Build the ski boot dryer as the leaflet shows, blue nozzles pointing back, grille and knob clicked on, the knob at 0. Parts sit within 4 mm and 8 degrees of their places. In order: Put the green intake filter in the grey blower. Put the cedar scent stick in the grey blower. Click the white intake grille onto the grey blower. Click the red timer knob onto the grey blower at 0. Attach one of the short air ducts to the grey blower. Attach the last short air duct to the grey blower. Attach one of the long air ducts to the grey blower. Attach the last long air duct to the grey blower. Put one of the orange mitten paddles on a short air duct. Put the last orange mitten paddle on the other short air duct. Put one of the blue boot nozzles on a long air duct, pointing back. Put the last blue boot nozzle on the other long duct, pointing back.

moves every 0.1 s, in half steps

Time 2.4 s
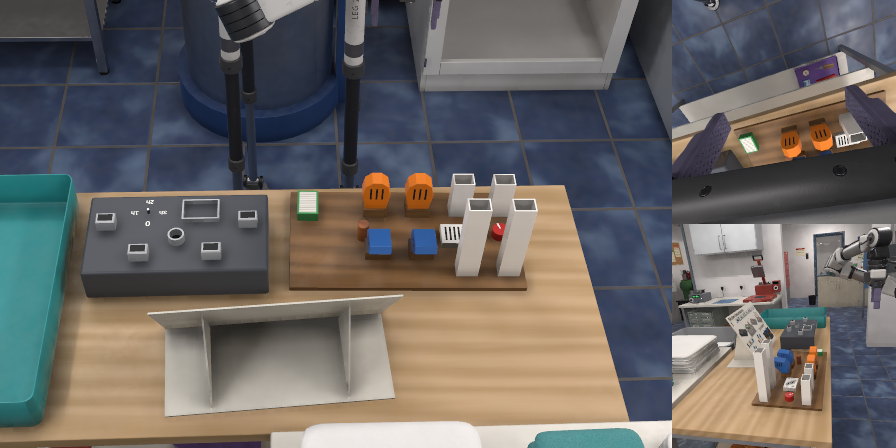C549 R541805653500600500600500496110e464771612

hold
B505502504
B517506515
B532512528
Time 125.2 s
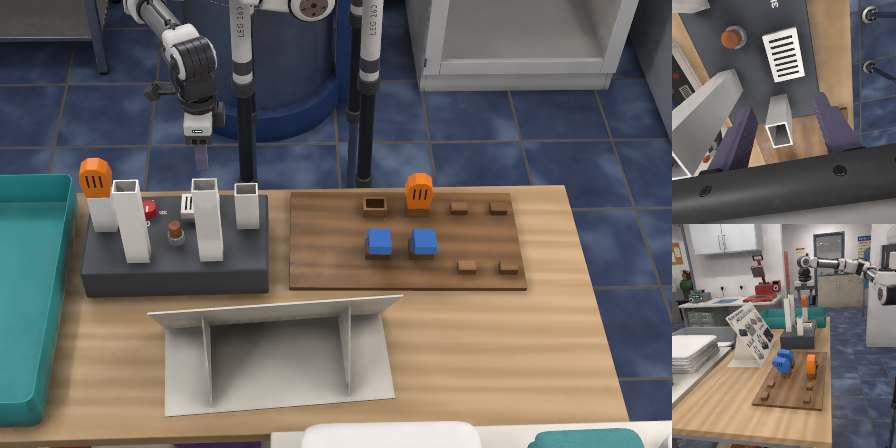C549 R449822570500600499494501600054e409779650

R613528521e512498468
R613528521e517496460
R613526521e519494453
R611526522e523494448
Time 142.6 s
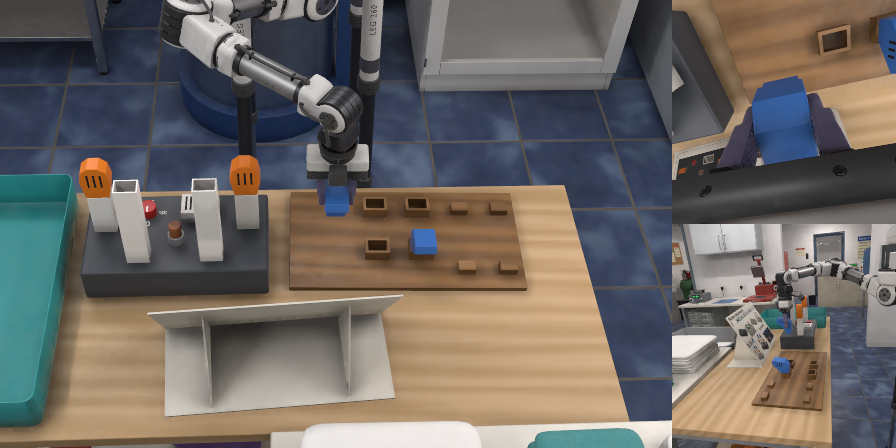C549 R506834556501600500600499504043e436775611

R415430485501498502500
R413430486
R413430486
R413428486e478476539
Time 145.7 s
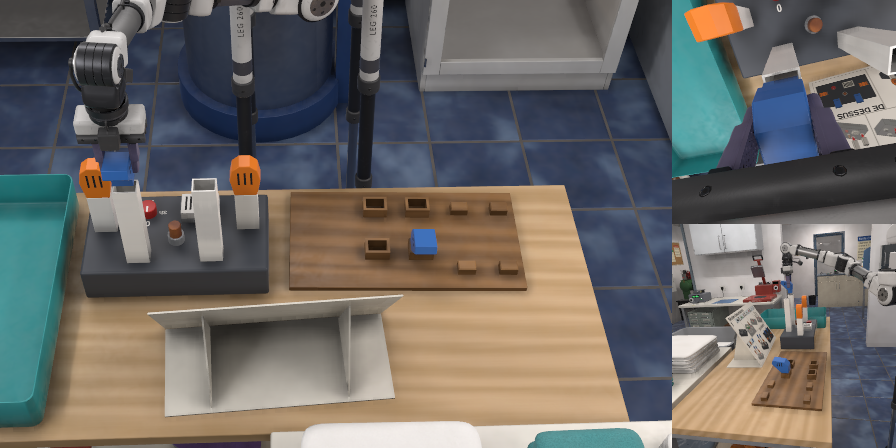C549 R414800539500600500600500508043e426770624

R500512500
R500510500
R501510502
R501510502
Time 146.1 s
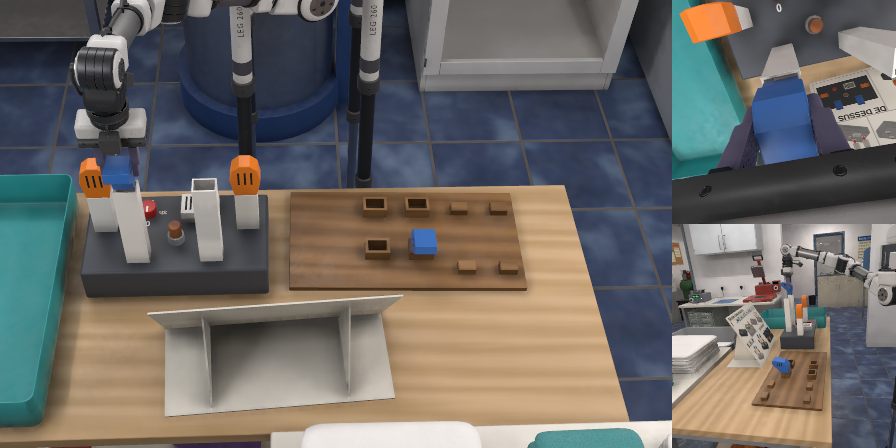C549 R414802539500600500600500508043e425771625

R500510500
R500510500502500499500
R500512500
R500512500
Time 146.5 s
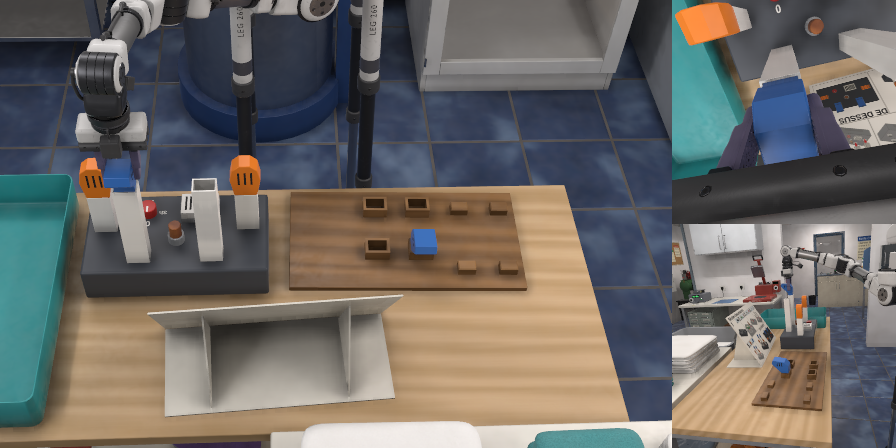C549 R415804539501600500600499508043e424772625

R500512500
R500510500
R500510500
R500510500
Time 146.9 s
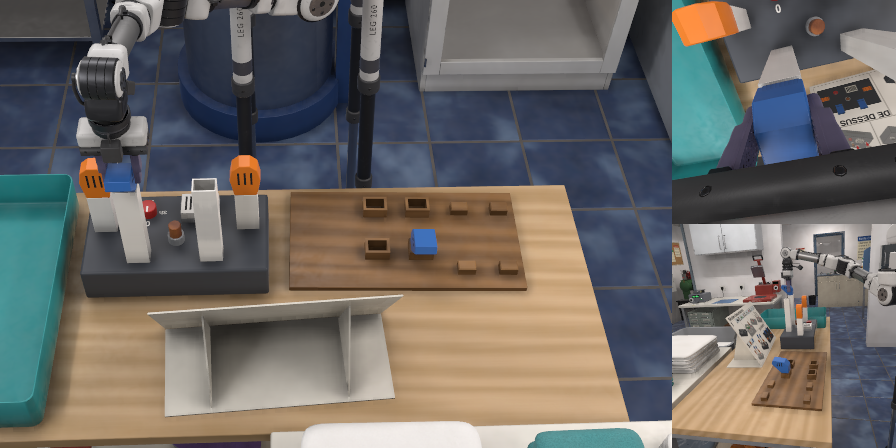C549 R414807539501600500600499508043e424774625

R500510500
R500510500
R500510500
R500510500
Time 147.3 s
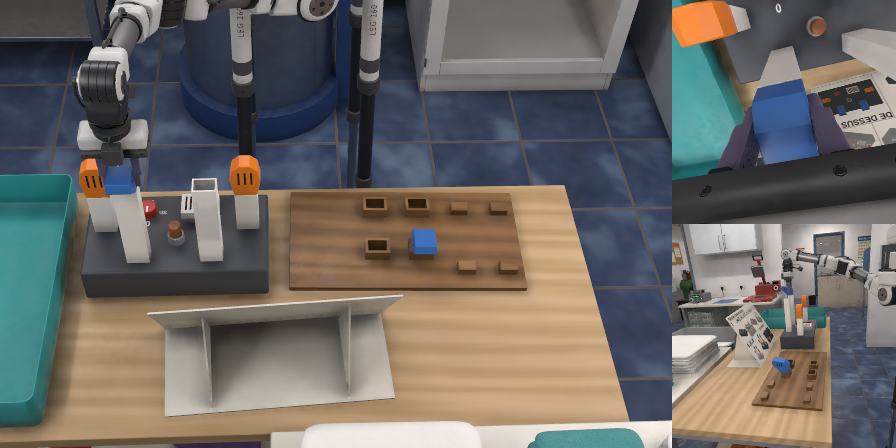C549 R414808539500600500600500507043e423774626

hold
hold
R499502498500500500500
hold
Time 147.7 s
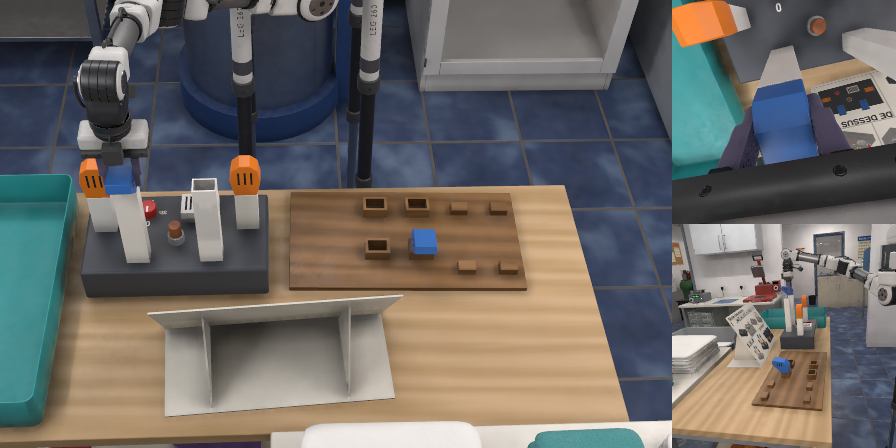C549 R414808539500600500600500508043e423775626

hold
hold
R500500500
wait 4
R500500500500500500517
hold
hold
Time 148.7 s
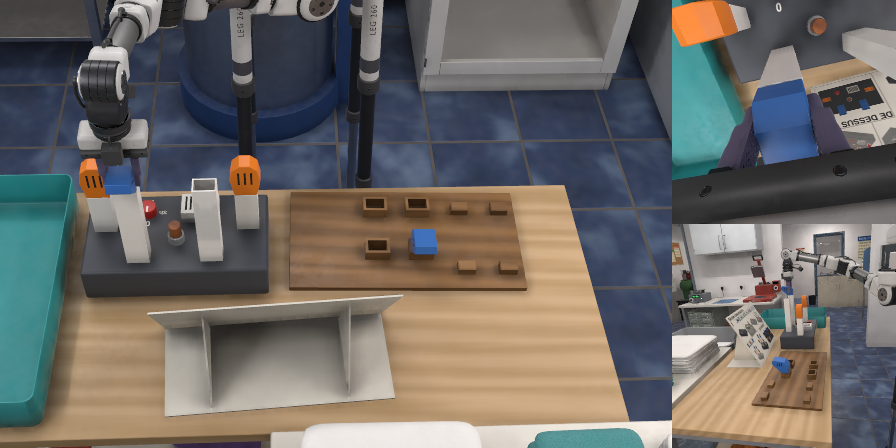C549 R414808539500600500600500508045e423775626

hold
hold
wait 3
R500482500
R500460500
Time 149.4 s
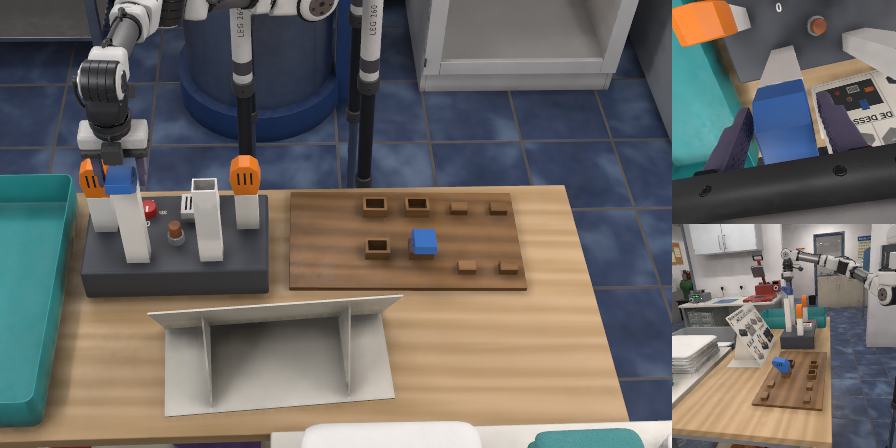C549 R414807539500600500600500507060e423774626

R503430501
R506418501
R508434502
R513462501502500499506
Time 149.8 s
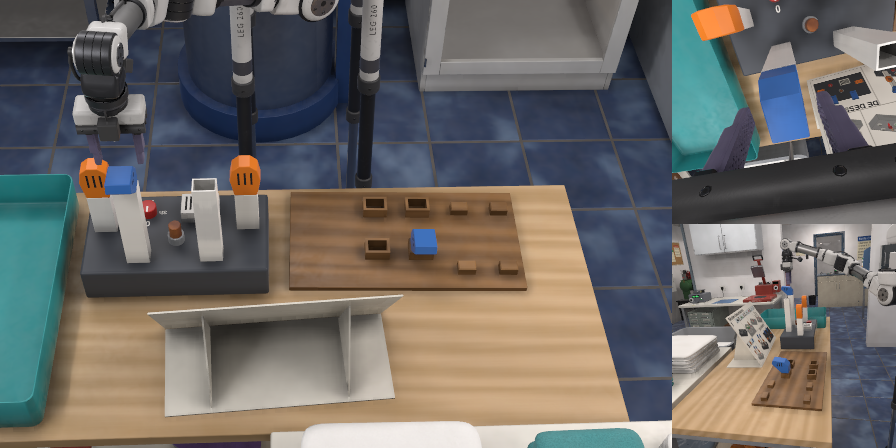C549 R415793539500600499600500508060e428768622

R518484502
R531494503e499488510
R562506509
R592518515
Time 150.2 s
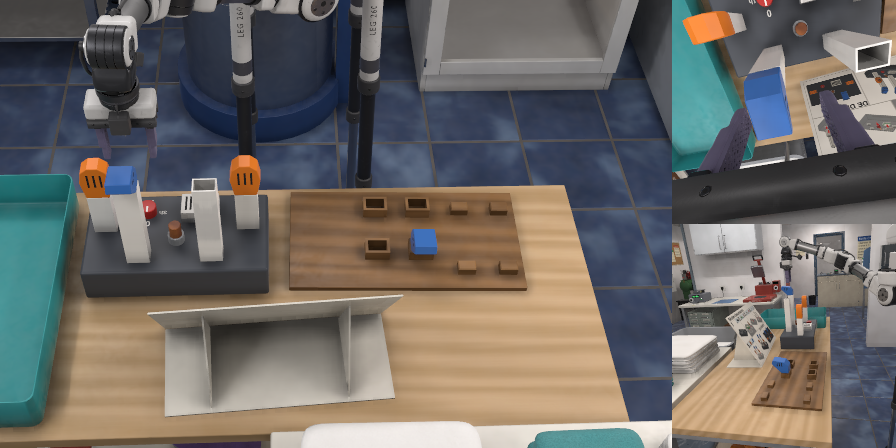C549 R422791540501600500600499507066e428766624

R609530516e478506524
R611538515500502500500e483506518
R609542516e489508509
R610544518e494512502
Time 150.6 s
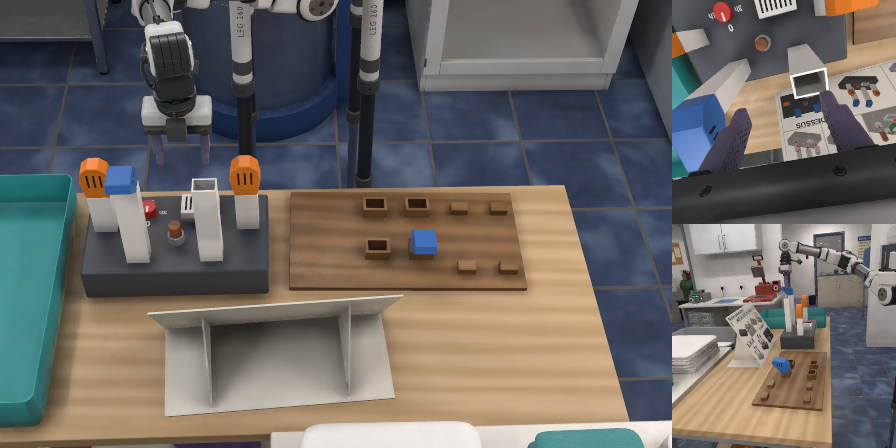C549 R444798544500600500600500507066e425767628

R608544517e498512494
R608546514499500498500e502510489
R608548514e508510483
R607550515e512512478
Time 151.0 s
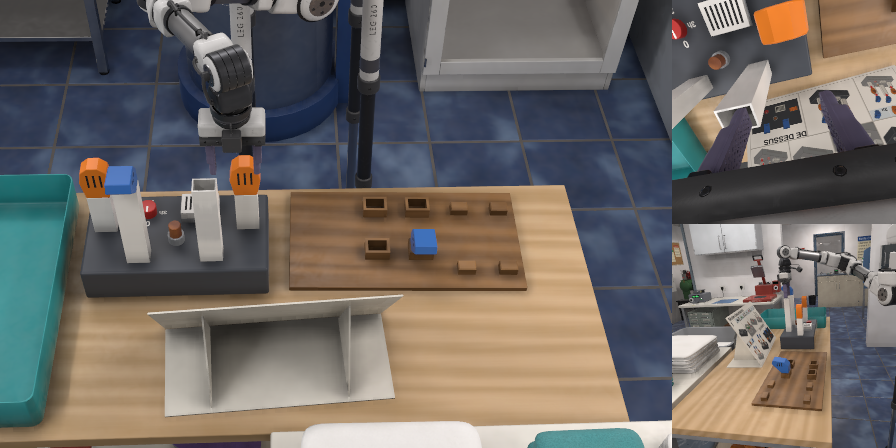C549 R466808547500600500600500506066e425769626

R605550517e517512472
R605550517e519512468
R605552517500502500500e526512463
R604552515e531512460
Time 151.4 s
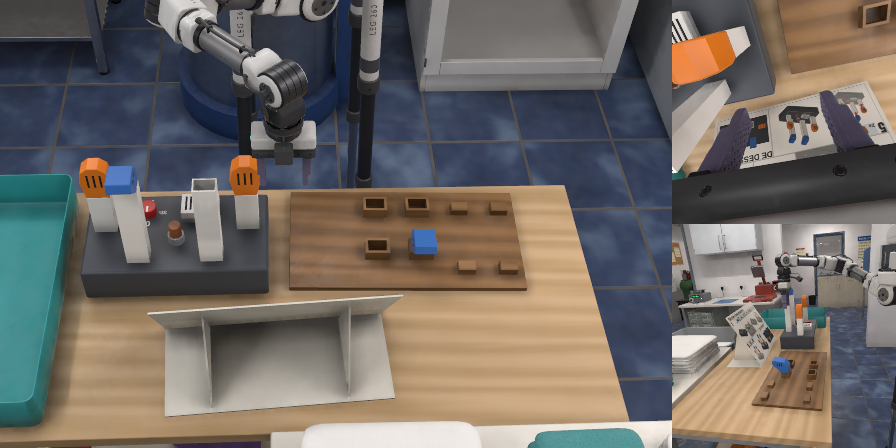C549 R487818551500600500600500506066e429772619

R604554515e534514458
R604552515e538514456
R605552517e544514454
R604552515e550516452
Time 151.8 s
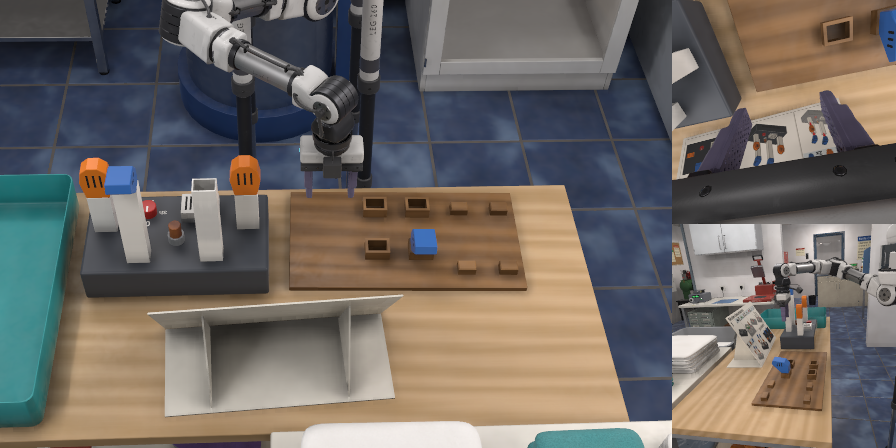C549 R508829554500600500600500505066e438774610

R604552515e555516453
R604552515e560518453
R605552517499502498500e565520454
R603552518e567524456
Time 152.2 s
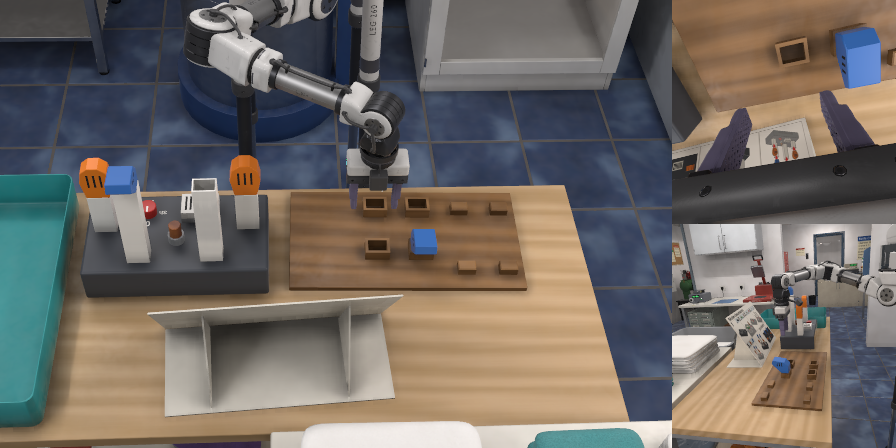C549 R529840557500600500600500505066e450778601

R602552516e573522458
R595550513
R578544513
R557540510
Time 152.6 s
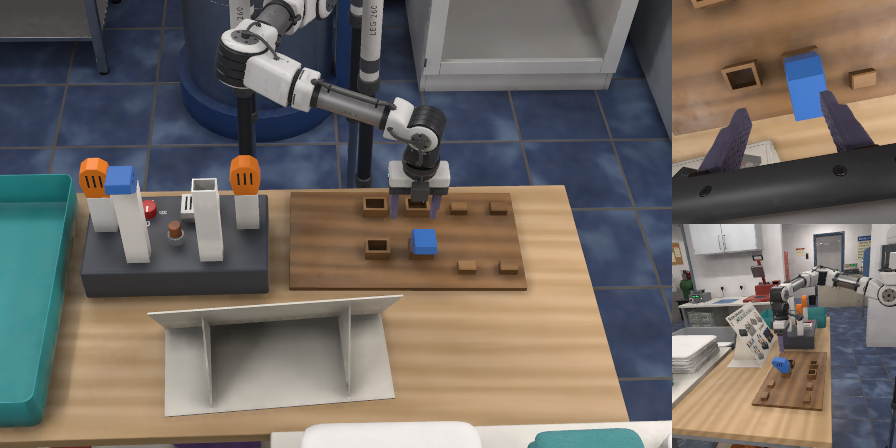C549 R548850561500600500600500504066e464783593

R535530506
R521524503
R508514502
hold
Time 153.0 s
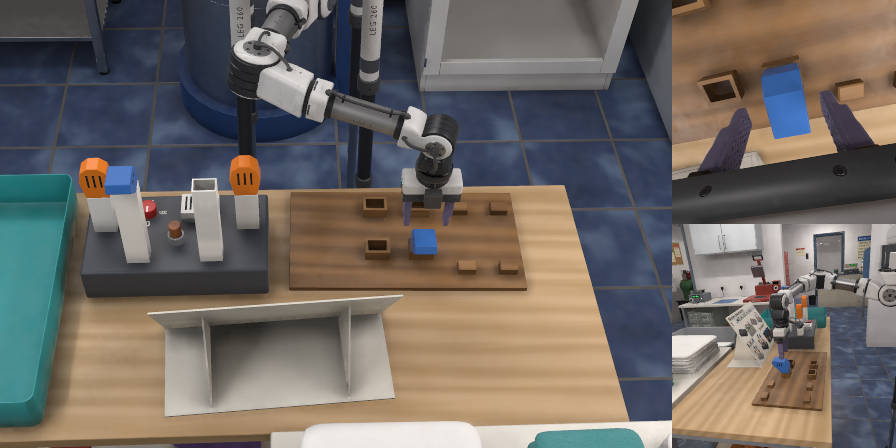C549 R554855561500600500600500504066e469786591

hold
hold
hold
R501512497501502502500
R501526497501504502500e503506498
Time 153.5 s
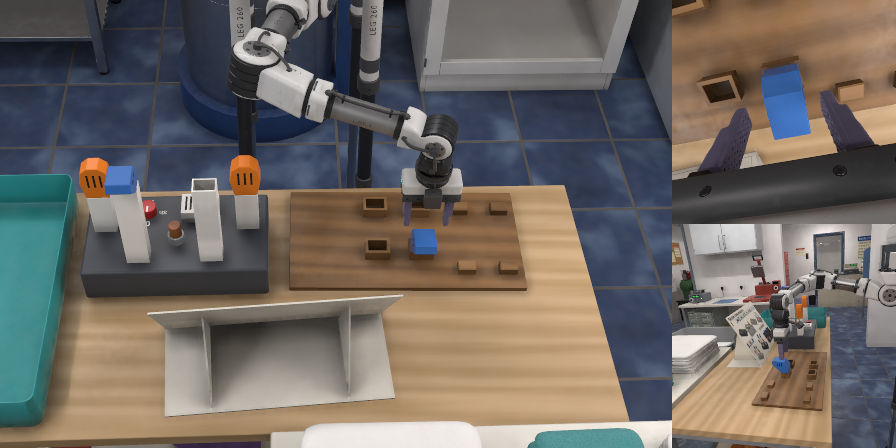C549 R553856561500600500600500504066e469786591

R499544498e507514496
R500552500e504522495
R500552500e504526495
R500544500
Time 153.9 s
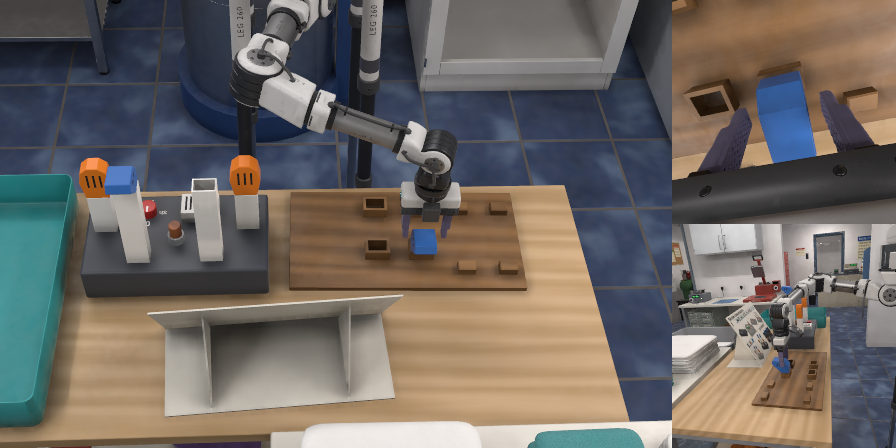C549 R554865561500600501600500502066e470790590

R500534500
R499524503
hold
R500502500
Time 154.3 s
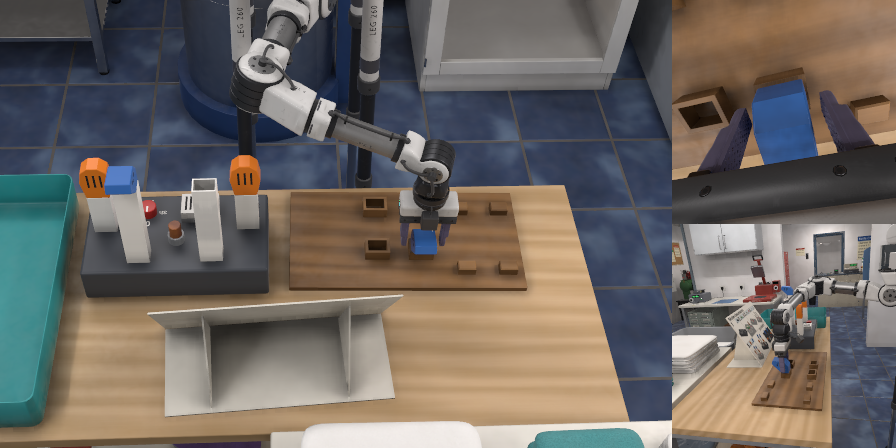C549 R553871561500600500600500502066e470793589

hold
R500500500500500500460
R500500500500500500460
R500500500500500500460
R500500500500500500460
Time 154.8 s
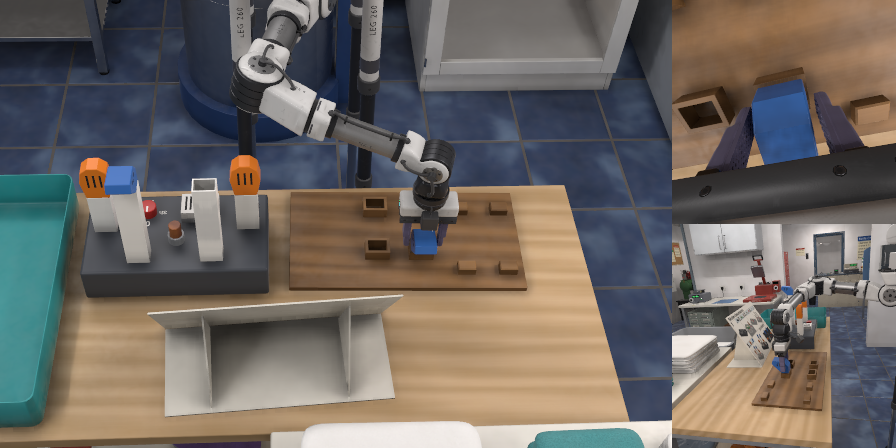C549 R553871561500600500600500502049e470793589

R500500500500500500460
R500500500500500500490
R500500500500500500490
R500500500500500500490
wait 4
R500478500
R499454498
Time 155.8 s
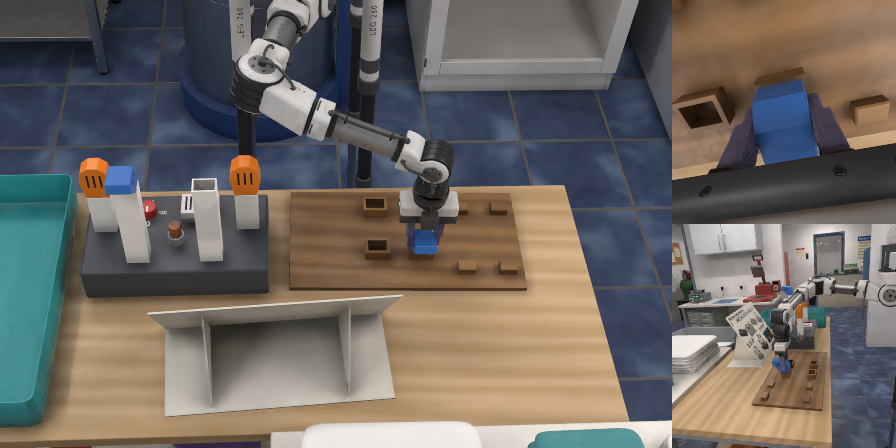C549 R553869561500600500600500502043e470793590

R496428498e491460508
R491420497e488456511
R475424495e478458514
R457438493e465466519
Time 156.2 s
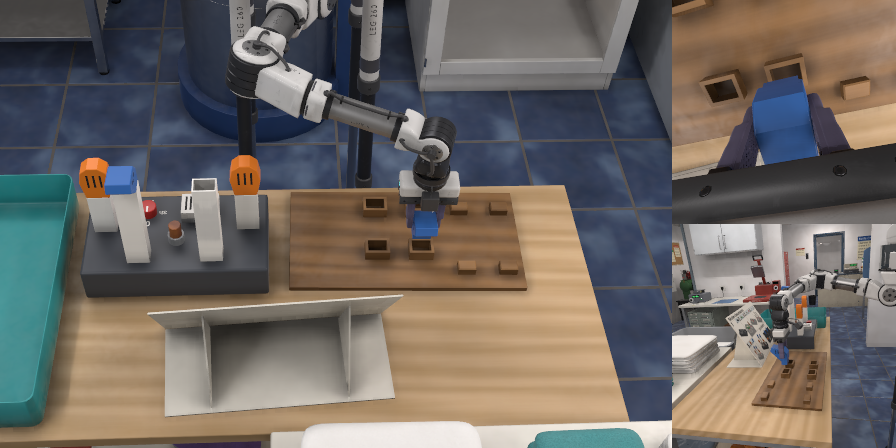C549 R551854561500600500600500502043e467785592

R433442487
R417440483500498500500
R407440483
R405440484e436470541
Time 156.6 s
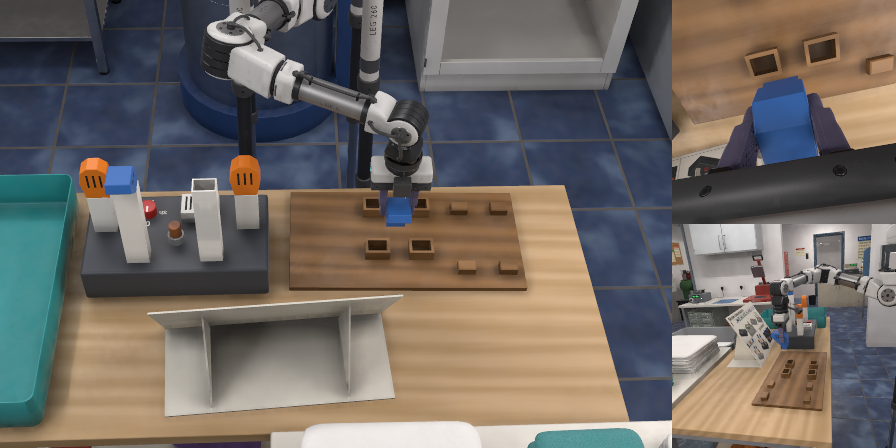C549 R536843558500600500600500504043e455780598

R405440484e440470543
R405440484e444476542
R404442482500498500500e448480542
R406442481e452478544
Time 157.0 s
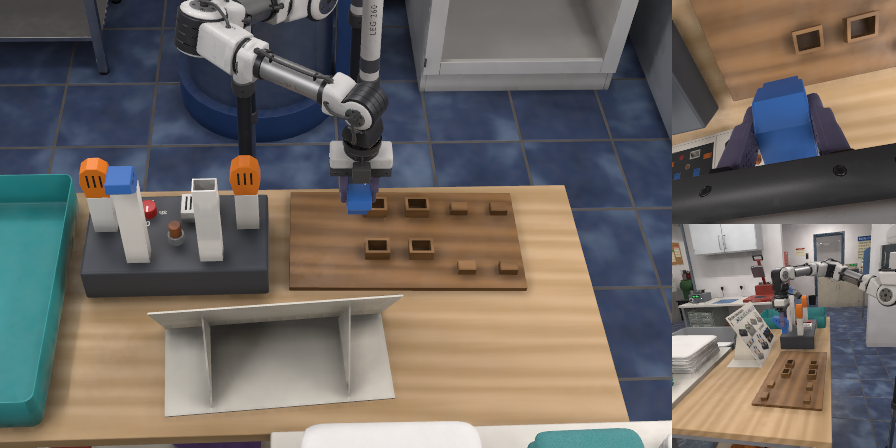C549 R516830554500600500600500504043e442774606

R406440481e460478541
R407440483
R405440484
R405440484501498502500
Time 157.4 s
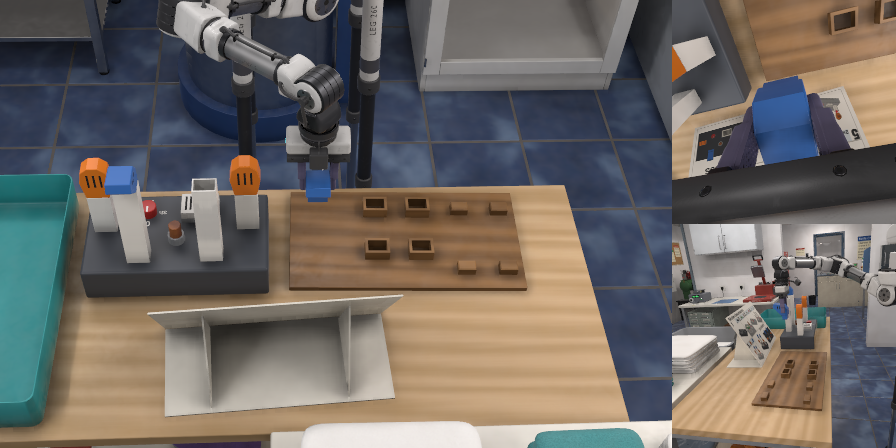C549 R497818550500600500600500505043e434771615

R404440482e478482532
R407442483e482480531
R407440483500500500500e486480529
R407442483e490484521
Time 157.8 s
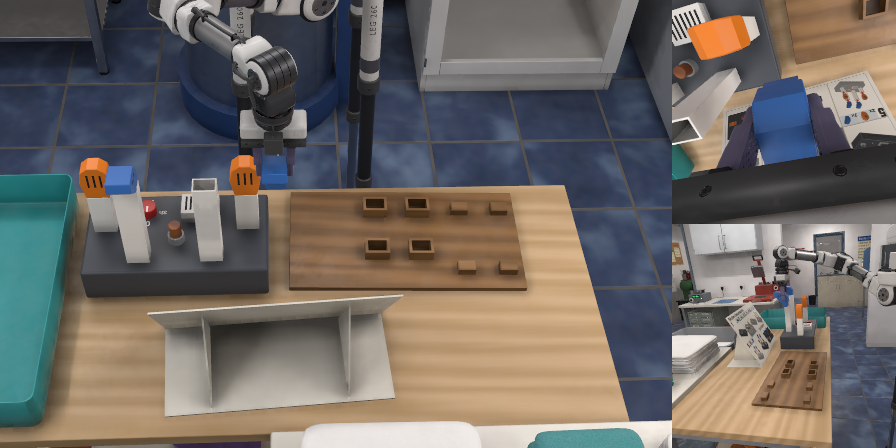C549 R478806547500600500600500506043e430768621

R404444482e492486517
R402450483501498502500e496488515
R405462484e497492509
R415476485e497498507
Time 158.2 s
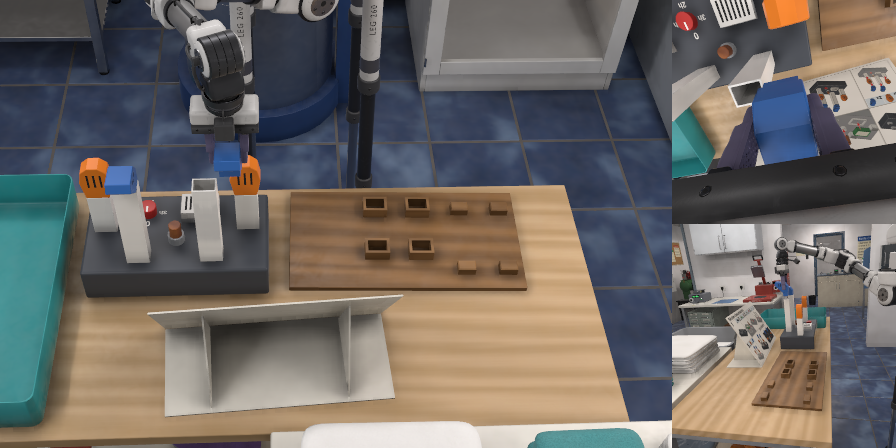C549 R459796543501600501600499507043e429765624

R443492490e496502505
R468504495
R486510497
R492514498
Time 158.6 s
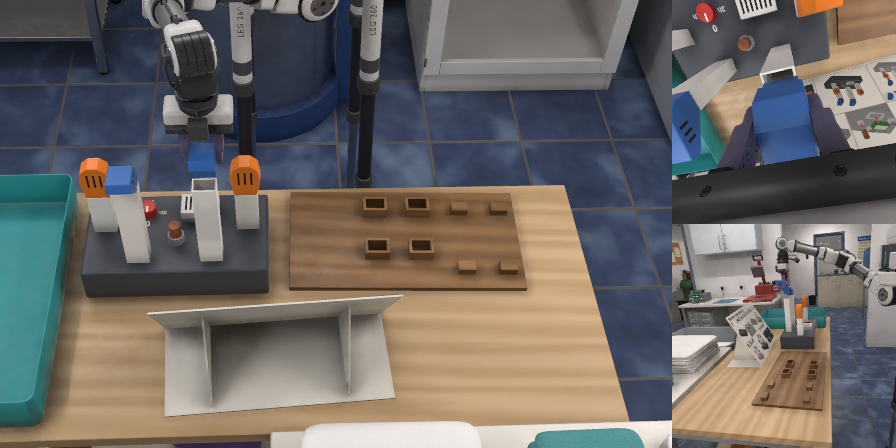C549 R450795542500600501600500507043e428766624

R494518499
R494518499
R497512499
hold
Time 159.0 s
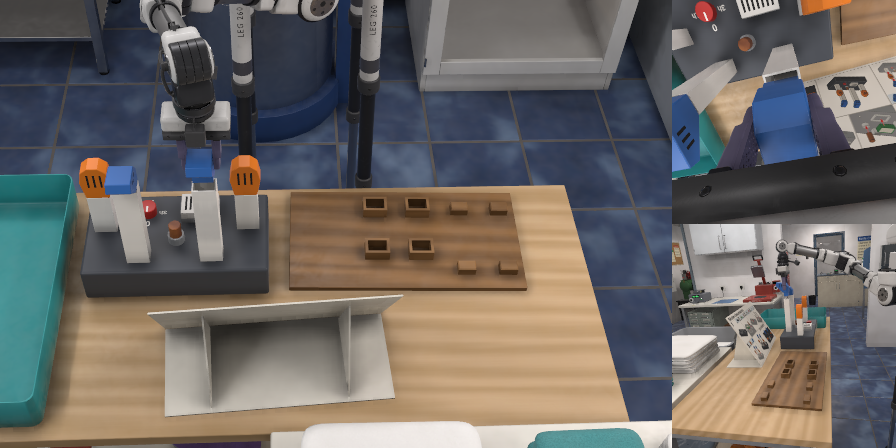C549 R449799541500600501600500507043e427768624

hold
hold
R500502500
R500506500
R500510500
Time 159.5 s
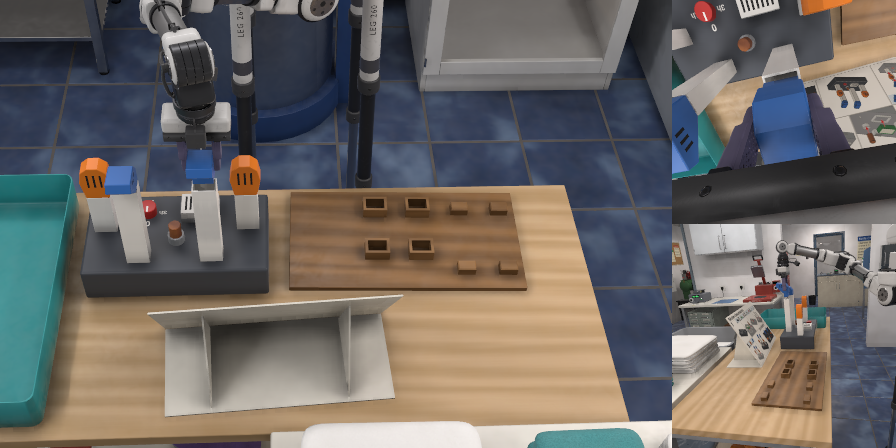C549 R449800541500600500600500507043e427768624

R500510500499498498500
R500510500
R501510502
R503512501
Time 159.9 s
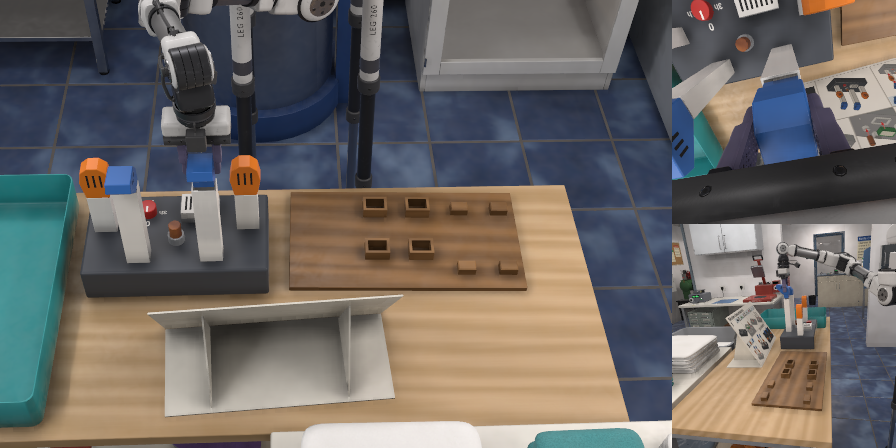C549 R450802542501600500600499508043e426770625

R500512500
R500510500
R500510500
R500510500
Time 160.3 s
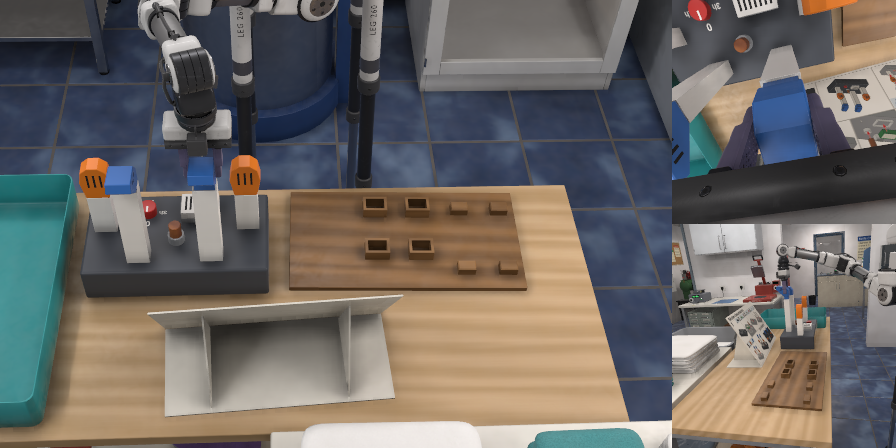C549 R450804542501600500600499508043e425771625

R500512500
R500512500e498498504
R500510500
R500508500
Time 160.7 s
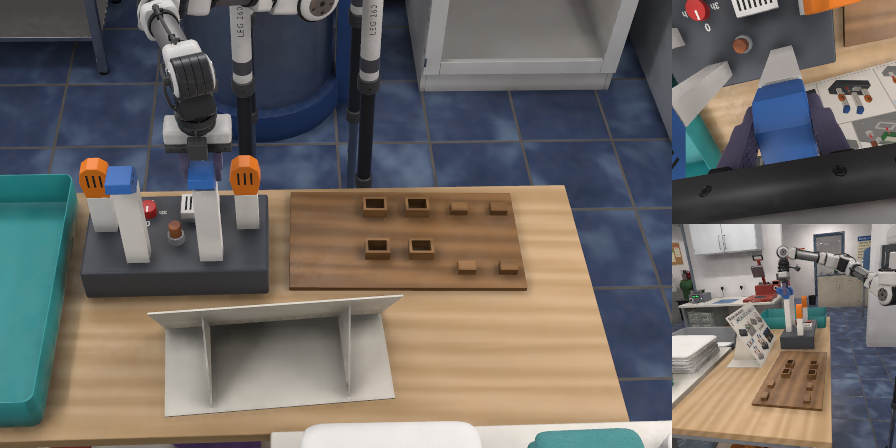C549 R450806542501600500600499508043e425771625

R500510500
R500512500
R500512500
R500508500
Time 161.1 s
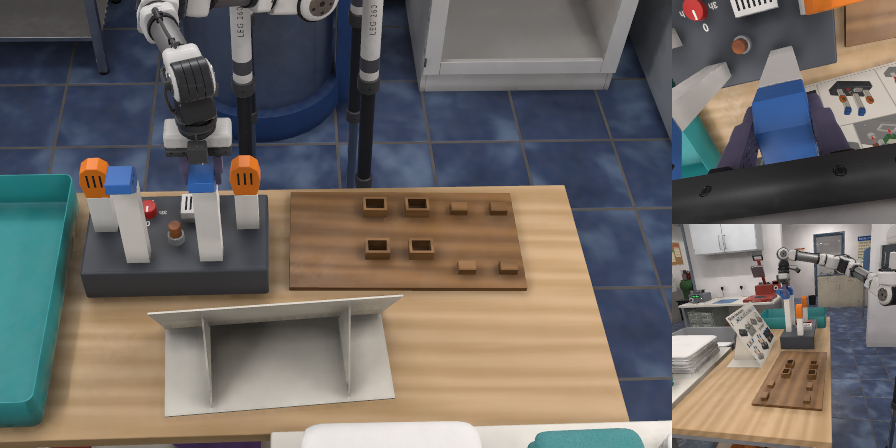C549 R449808541501600500600500507043e424772626

hold
R502504499500500500500
hold
hold
R500500500
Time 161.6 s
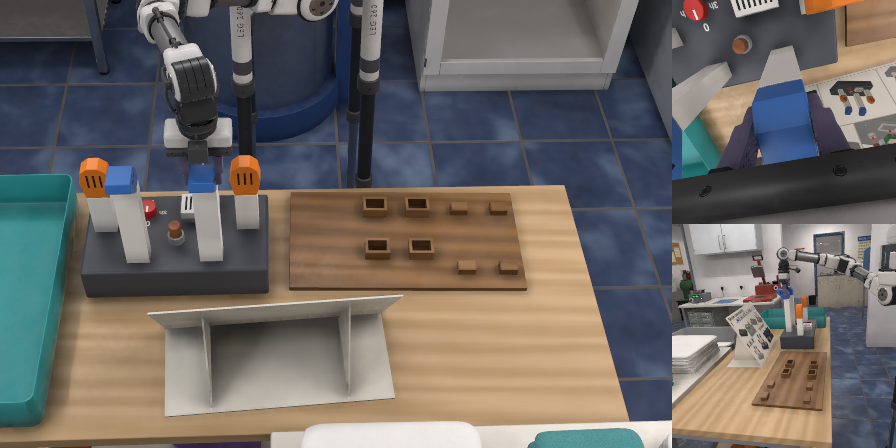C549 R450808541500600500600500507043e424772626

hold
hold
hold
R500500500500500500517
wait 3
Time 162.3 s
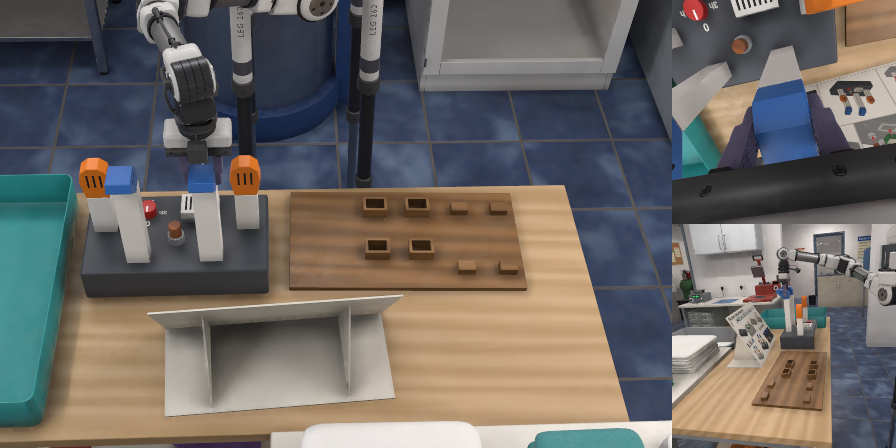C549 R449808541500600500600500507047e424772626

hold
hold
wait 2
R500480500
R502456499
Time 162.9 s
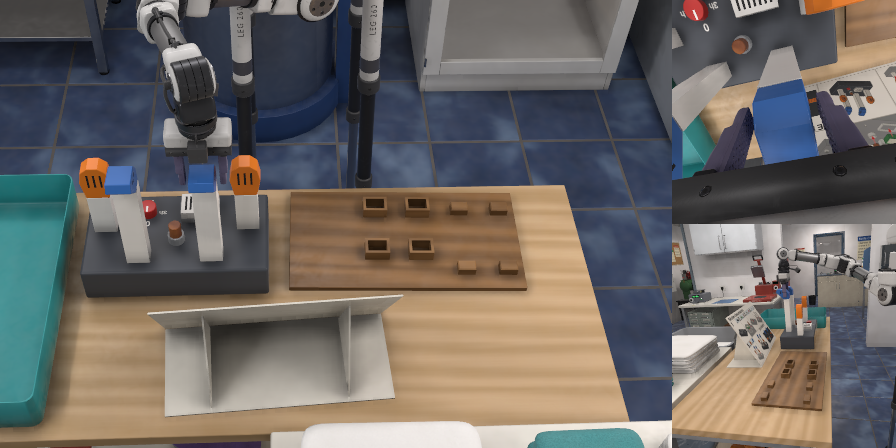C549 R449807542500600500600500507060e424772625

R503428501
R502416503e526460495
R504430507e520462501
R509456511500500500528
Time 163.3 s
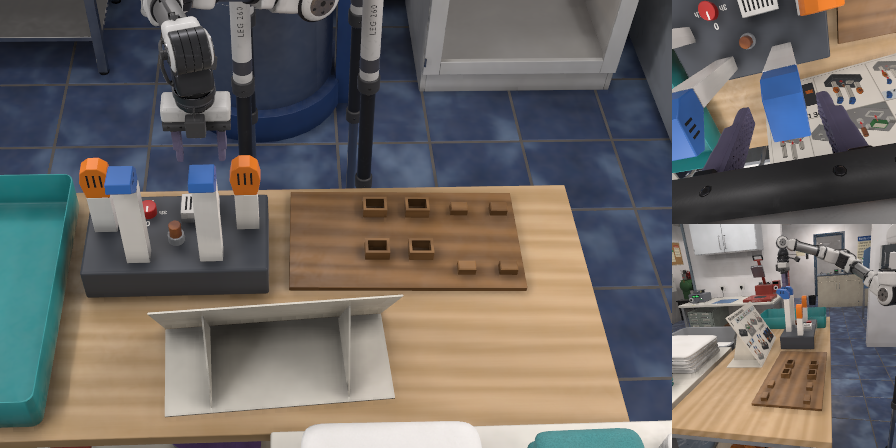C549 R450792542500600500600500508060e428765625

R516478521
R526488531
R543496553
R561500573e475488548
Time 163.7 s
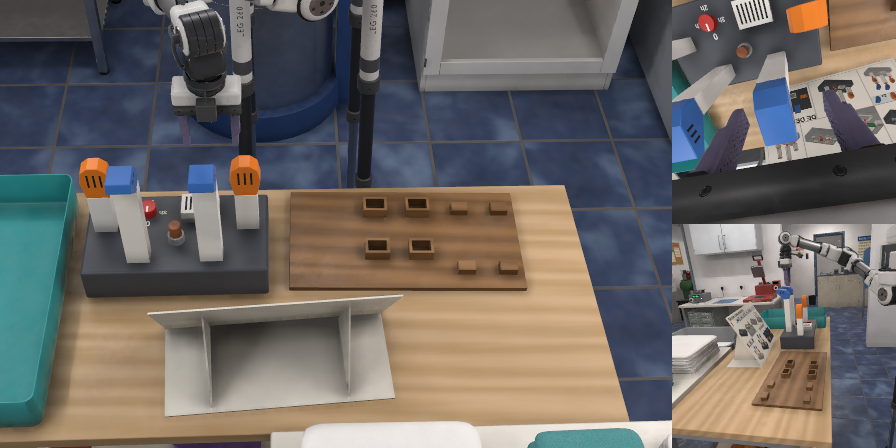C549 R455789549500600500600500507078e426763629

R568504584e475486553
R568504584
R562504574
R551504562
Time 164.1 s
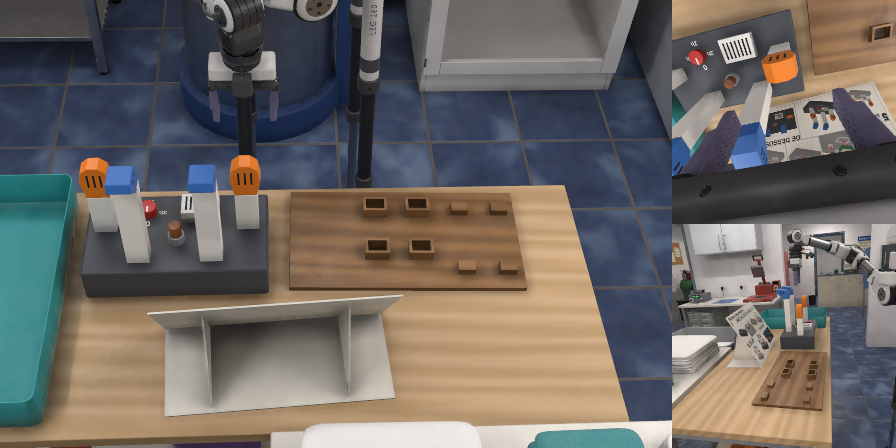C549 R468790565500600499600500507088e422761638

R537504545
R524502529
R514500514e499494510
R506500506
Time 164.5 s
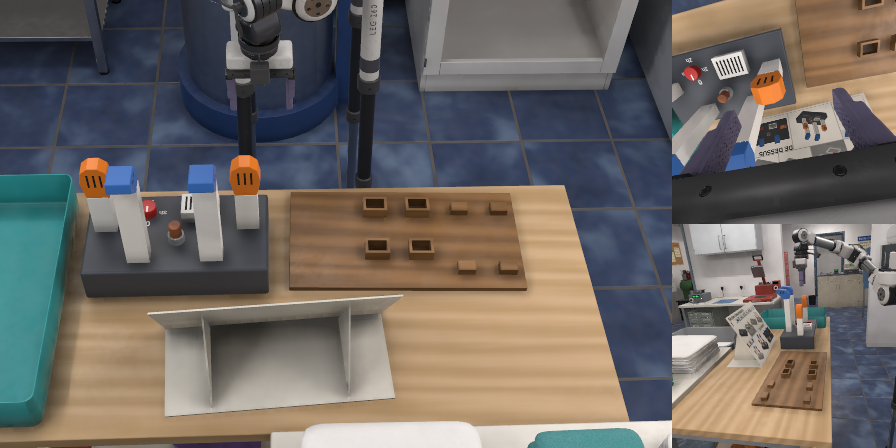C549 R474791572500600500600500507088e421760640

R501500502500500500500
hold
hold
hold
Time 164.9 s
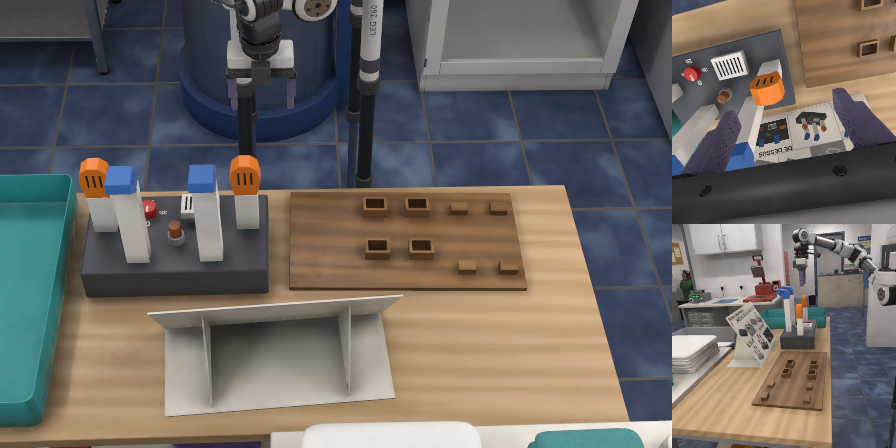C549 R474791572500600500600500507088e421759641

hold
hold
hold
hold
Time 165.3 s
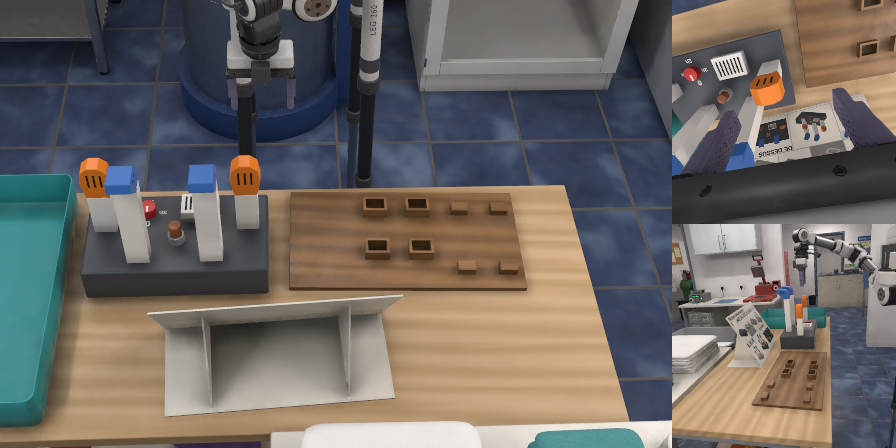C549 R474791572500600500600500507088e421759641

done
